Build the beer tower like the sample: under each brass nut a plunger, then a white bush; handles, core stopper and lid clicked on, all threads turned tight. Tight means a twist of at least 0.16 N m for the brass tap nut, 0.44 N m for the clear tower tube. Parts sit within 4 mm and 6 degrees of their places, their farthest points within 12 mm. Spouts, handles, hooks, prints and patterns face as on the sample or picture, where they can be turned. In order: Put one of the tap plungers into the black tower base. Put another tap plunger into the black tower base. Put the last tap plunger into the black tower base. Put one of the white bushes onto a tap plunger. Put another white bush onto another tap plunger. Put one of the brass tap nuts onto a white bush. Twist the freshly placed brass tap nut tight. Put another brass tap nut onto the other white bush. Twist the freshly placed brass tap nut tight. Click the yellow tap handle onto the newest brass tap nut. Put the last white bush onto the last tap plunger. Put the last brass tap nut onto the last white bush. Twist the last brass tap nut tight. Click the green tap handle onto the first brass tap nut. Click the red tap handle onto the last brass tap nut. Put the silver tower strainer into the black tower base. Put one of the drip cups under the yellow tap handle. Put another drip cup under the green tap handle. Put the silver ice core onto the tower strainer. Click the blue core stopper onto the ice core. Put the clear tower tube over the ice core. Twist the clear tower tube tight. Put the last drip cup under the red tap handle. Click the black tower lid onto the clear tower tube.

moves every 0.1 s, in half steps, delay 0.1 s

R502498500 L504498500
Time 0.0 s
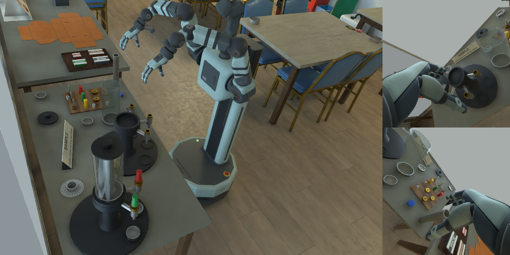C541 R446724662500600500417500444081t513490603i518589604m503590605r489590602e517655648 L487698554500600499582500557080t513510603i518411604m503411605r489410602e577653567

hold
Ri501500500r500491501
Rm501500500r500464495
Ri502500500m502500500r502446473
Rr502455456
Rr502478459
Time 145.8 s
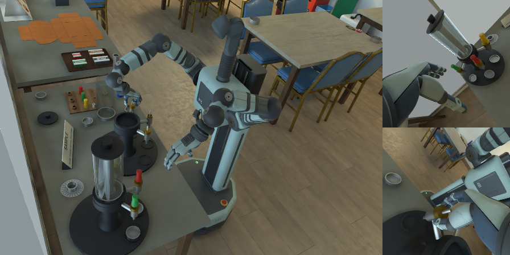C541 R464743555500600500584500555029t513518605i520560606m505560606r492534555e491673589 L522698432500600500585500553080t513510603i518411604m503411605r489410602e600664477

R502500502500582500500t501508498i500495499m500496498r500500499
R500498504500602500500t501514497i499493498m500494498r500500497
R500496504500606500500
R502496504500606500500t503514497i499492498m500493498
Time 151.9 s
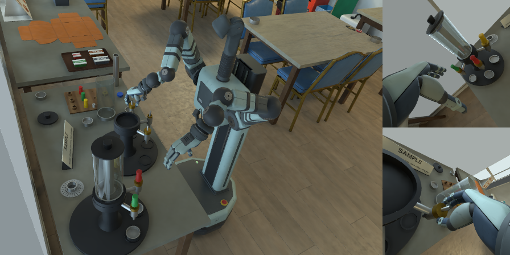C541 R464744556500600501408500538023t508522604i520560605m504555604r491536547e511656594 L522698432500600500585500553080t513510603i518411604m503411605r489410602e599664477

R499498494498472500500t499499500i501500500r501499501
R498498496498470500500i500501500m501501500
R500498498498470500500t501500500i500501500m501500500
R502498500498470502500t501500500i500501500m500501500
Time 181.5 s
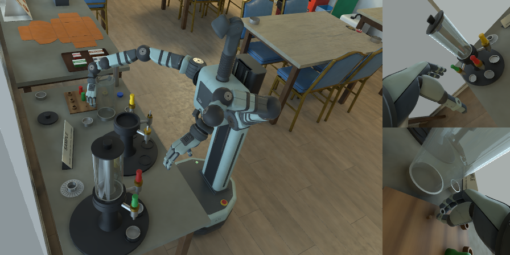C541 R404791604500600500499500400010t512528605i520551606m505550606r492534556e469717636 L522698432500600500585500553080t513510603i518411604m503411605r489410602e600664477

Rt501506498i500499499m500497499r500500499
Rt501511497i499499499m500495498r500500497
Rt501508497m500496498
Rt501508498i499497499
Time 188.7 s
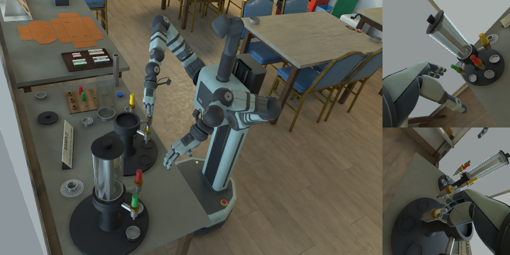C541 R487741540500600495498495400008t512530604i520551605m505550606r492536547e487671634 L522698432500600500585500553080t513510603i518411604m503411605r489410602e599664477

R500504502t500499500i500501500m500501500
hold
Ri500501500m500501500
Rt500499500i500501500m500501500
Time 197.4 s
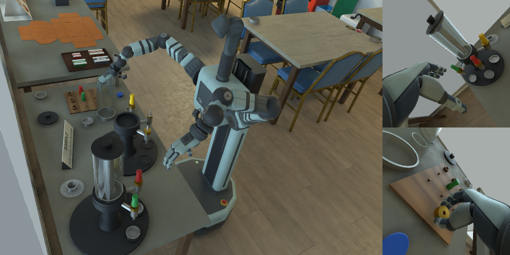C541 R414783634500600500413500451027t513519604i520558605m505559606r492536547e495714676 L521698432500600500585500553080t513510603i518411604m503411605r489410602e599664477

R521388486500478500500t499513497i499495499
R528388476500472500500t500514497m500492497
R535390469500468500500t500515497i499494499m500491497
R543398461502464500500
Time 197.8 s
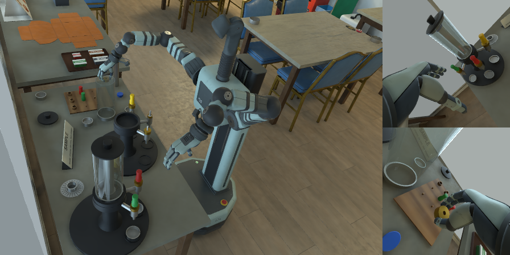C541 R418760630500600500422499437027t512519604i520558605m505559606r492536547e496709677 L521698432500600500585500553080t513510603i518411604m503411605r489410602e599664477

R550406454502462498500
R555418446500460498500
R557426443500460500500
R559436439500460500500
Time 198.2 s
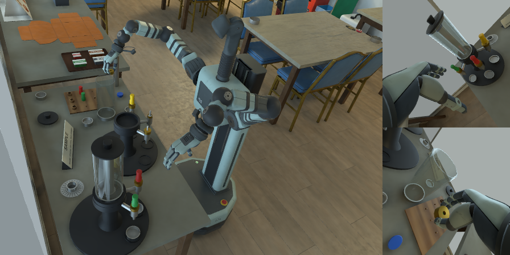C541 R428742620500600500443500418027t512519604i520558605m505559606r492536547e495700674 L521698432500600500585500553080t513510603i518411604m503411605r489410602e599664477

R559442437500460500500
R560450433500460500500
R562454431500460500500e490466475
R562460429500460498500
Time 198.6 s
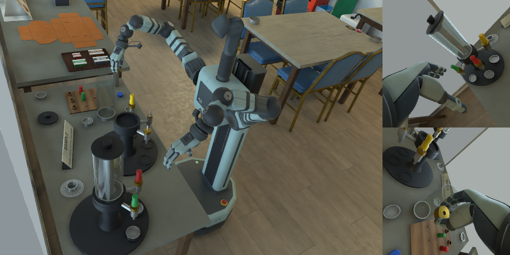C541 R440730607500600500469500405027t512519604i520557605m505559606r492536547e495692670 L521698432500600500585500553080t513510603i518411604m503411605r489410602e599664477

R562464427500460498500
R565468423500460500500
R565472421498462500500
R565478421498462500500
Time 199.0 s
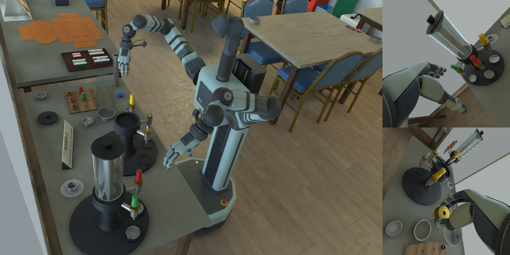C541 R453723591500600501497501400027t512519604i520558605m505559606r492536547e493685663 L521698432500600500585500553080t513510603i518411604m503411605r489410602e599664477

R565480421498460500500
R563484419500460500500
R563486417500460500500
R563492417500460498500
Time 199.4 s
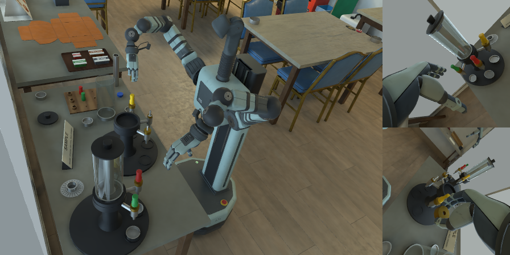C541 R465719574500600501525501403027t512519604i520558605m505559606r492536547e490678653 L521698432500600500585500553080t513510603i518411604m503411605r489410602e599664477

R561496419498460498500e476484432
R559502419498462500500e474488428
R557506420498462500500e478488424
R553514424498460500500e483490420
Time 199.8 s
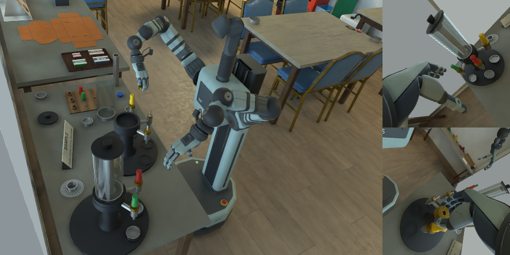C541 R478719556500600500552500414027t512519604i520558605m505559606r492536547e485674638 L522698432500600500585500553080t513510603i518411604m503411605r489410602e599664477

R548524430500462500500e483496420
R541536443500466500500
R532544458498472500500
R516548479498482500500
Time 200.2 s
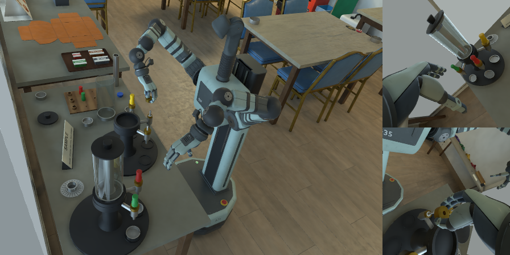C541 R487725542500600501572500431027t512519604i520558605m505559606r492536547e482674624 L522698432500600500585500553080t513510603i518411604m503411605r489410602e600664477

R506540495
R502524502
hold
hold
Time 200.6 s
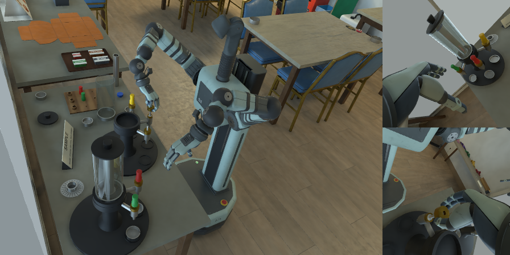C541 R488732540500600500576500435027t512519604i520558605m505559606r492536547e480676622 L522698432500600500585500553080t513510603i518411604m503411605r489410602e600664477

hold
hold
Rt502515496
R499498506
hold
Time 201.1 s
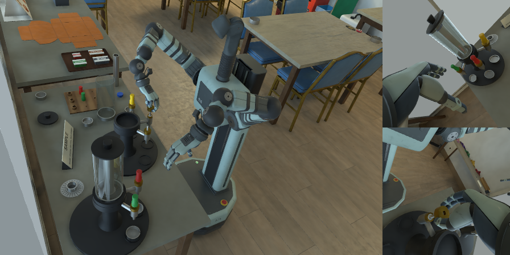C541 R488732540500600500576500435027t512519604i520558605m505559606r492536547e480676623 L522698432500600500585500553080t513510603i518411604m503411605r489410602e600664477

R500500504
Rt501512497i499495499m500492497r500501499
Rt501510498i500496499m500493498
hold
R502504504498500502500m500494498
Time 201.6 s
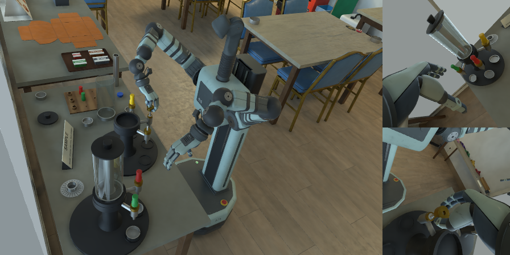C541 R488732540500600500576500435027t513519604i520558605m505559606r492537547e480676623 L522698432500600500585500553080t513510603i518411604m503411605r489410602e600664477

R502510504498500504500
R502516504
R502518502
R502514502
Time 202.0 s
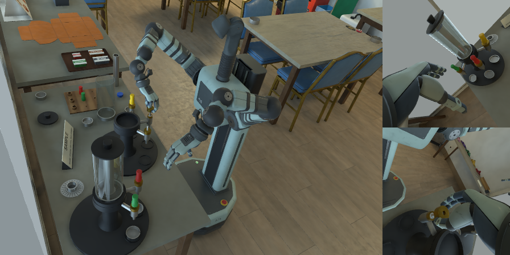C541 R488735540498600499576501435027t513519604i520558605m505559606r492537546e480677623 L522698432500600500585500553080t513510603i518411604m503411605r489410602e600664477

R502508502
R502506502
R502506504
R502504504
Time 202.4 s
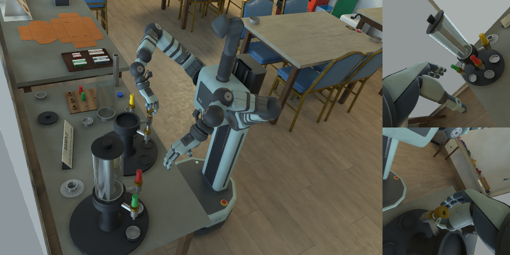C541 R488737540498600499576501435027t513519604i520558605m505559606r492537546e479678623 L522698432500600500585500553080t513510603i518411604m503411605r489410602e600664477

hold
hold
R502504502
R502512502t500512497i499496499m500493498
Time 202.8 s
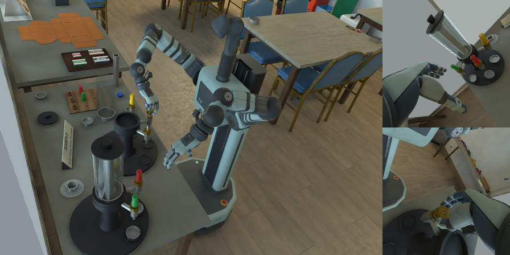C541 R488738540498600499576501435027t513519604i520558605m505559606r492537546e479678623 L522698432500600500585500553080t513510603i518411604m503411605r489410602e600664477

R502514502
R500512502500502500500
R500510502500512500500
R502508502498524500500
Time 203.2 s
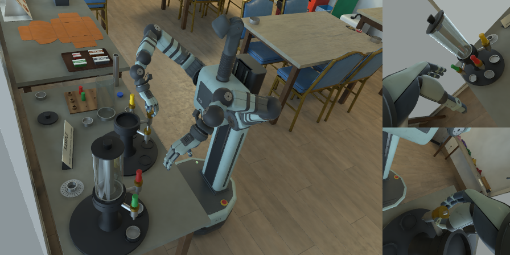C541 R488741540498600500574501432027t512519604i520558605m506559606r492537546e478679624 L522698432500600500585500553080t513510603i518411604m503411605r489410602e600664477

R502506502498528502500
R502506504500528500500
R500506502502528498500
R500506502502534496500
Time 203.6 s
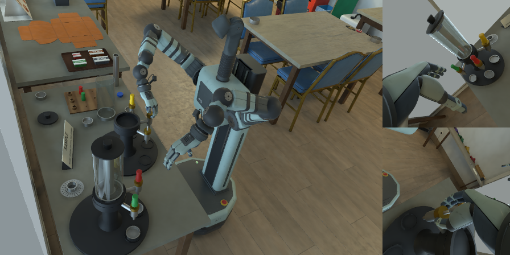C541 R488743540499600500558501419027t512519604i520558605m506560606r492537546e478681627 L522698432500600500585500553080t513510603i518411604m503411605r489410602e600664477

R502504502500558498500t502513497i499495499m500491497e498510524
R502500502500584500500
R502500502500600500500t502514497i499494499
R502500502500602500500t502515497m499490497
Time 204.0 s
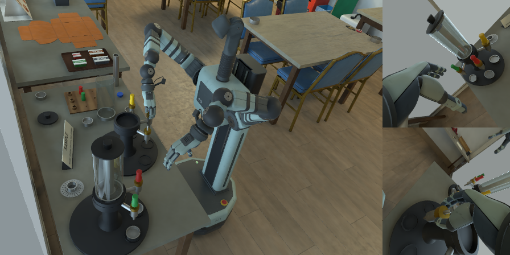C541 R488743540500600501509501400027t512520604i520558605m506560606r492537546e479680631 L522698432500600500585500553080t513510603i518411604m503411605r489410602e600664477

R502502502500602500500i499493498m499489496
R502502502500602500500e538442433
R502502502500602500500
R502502504502602500500
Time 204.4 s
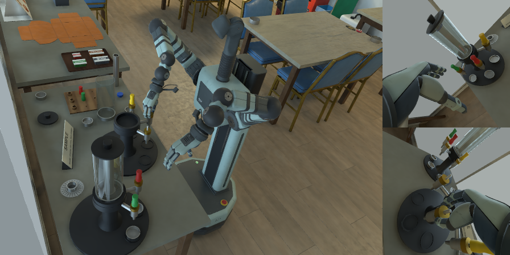C541 R488743539500600500440500420026t512520604i520558605m506560606r492537546e487668619 L522698432500600500585500553080t513510603i518411604m503411605r489410602e599664477

R502502504502602500500
R502504504502604500500e590454383
R502504504502604500500e604464390
R501504506502596500500t502511497i499495499m499492497e596480404
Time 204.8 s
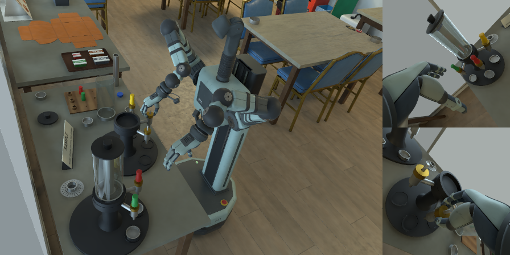C541 R488743539500600500402500481026t512520604i520558605m506560605r492537546e505658597 L522698432500600500585500553080t513510603i518411604m503411605r489410602e599664477

R503504506502562500500t501504500i500498500m500497500
R503504506t499500500i500501500m500501500
Rt499499500
Rt499499500
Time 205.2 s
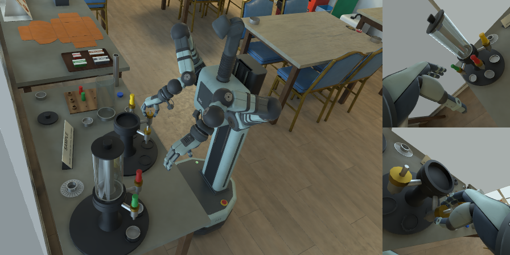C541 R487743539500600500400500508029t512519605i520560605m506562606r492537546e512657590 L522698432500600500585500553080t513510603i518411604m503411605r489410602e599664477

Rt500499500i499500500m500501500
Rt500497500i500502500m500503500
Rt500493500i500506500m500506500r500499502
Rt500494500i500507500r500499504
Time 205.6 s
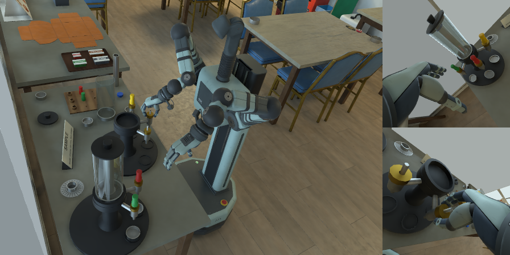C541 R488743540500600501400500508035t512516605i520563605m506565606r492536547e512658589 L522698432500600500585500553080t513510603i518411604m503411605r489410602e599664477

Ri500505500m500503500r500499504
R500498502500494500500i500501500m500500499r500499505
R500498502500464500500r500499504
R500498504498430500500r500499504
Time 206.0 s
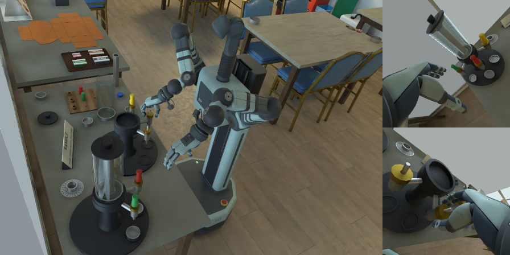C541 R488743539500600501400500498042t512512605i520567605m506567605r492535552e511657592 L522698431500600500585500553080t513510603i518411604m503411605r489410602e599664477

R501498506498410500500r500499503
R501498506498408500500
R500498504500408500500
R500498500500408500500
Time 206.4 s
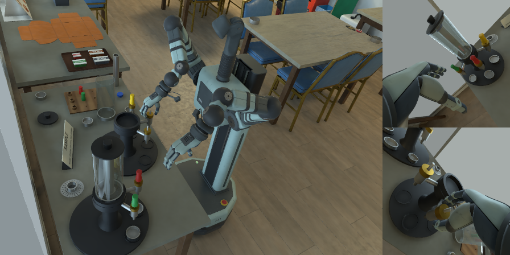C541 R488743540500600500422500438042t512512605i520567605m506567605r492534555e500658611 L522698432500600500585500553080t513510603i518411604m503411605r489410602e599664477

R500498502500406500500
R500496504500408500500
R500498504500408500500e445562564
R502498500500410500500
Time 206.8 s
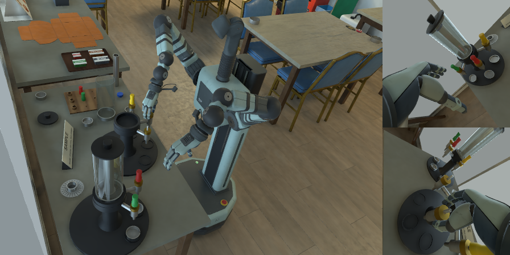C541 R488743540500600501477501403042t512512605i520567605m506567605r492534555e487669628 L522698432500600500585500553080t513510603i518411604m503411605r489410602e599664477

R515494483498430500500
R529490466498456500500
R530492458500470500500
R518494457500472502500
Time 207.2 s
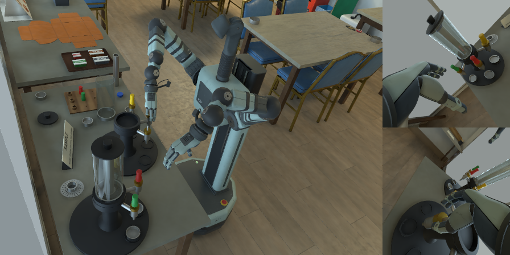C541 R492742535501600500515500401050t513504605i520567605m506567605r492534555e484672625 L522698432500600500585500553080t513510603i518411604m503411605r489410602e599664477

R495498463498472502500t499509500
R476500474498472500500t496511499
R464502495500472500500t491510499
R462502517500472500500t489503499
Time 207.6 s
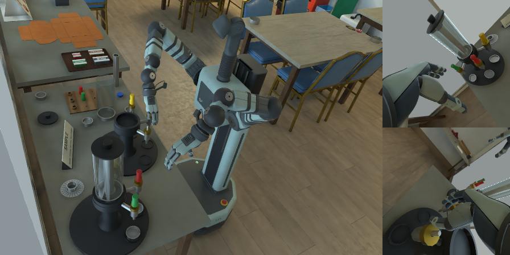C541 R489742529500600500535500406035t518519603i520567605m506567605r492534555e482674619 L522698431500600500585500553080t513510603i518411604m503411605r489410602e599664477

R477502536500472500500t490497500
R496502548500472502500t493493501
R520500546502472502500t497490502
R537500535502472500500t501489502
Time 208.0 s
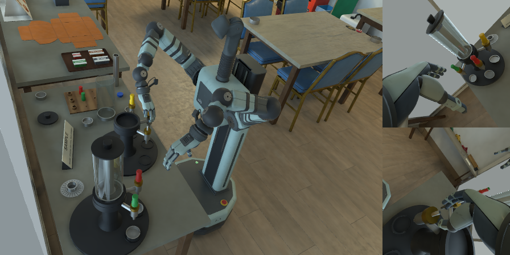C541 R487742536500600499553499415037t503517603i520567605m506567605r492534555e482675624 L521698432500600500585500553080t513510603i518411604m503411605r489410602e600664477

R547502516502472500500t507492501
R546502498502474500500t511498501
R538500481502474500500t513505501
R523500468500472500500t509511501
